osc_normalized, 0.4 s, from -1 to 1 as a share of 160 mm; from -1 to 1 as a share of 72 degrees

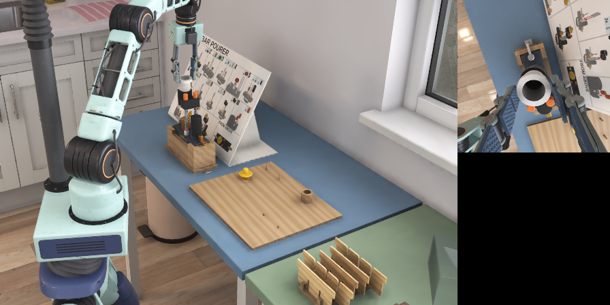R 294 537 286, -4 10 -99, 93 36 0, 47. Base. Camera 188 -1323 1001, 12 87 -48, 99 -13 1

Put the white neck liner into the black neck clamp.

[0.007, -0.017, -0.016, -0.013, -0.005, 0.001, 0.47, 0.000, 0.000, 0.000]
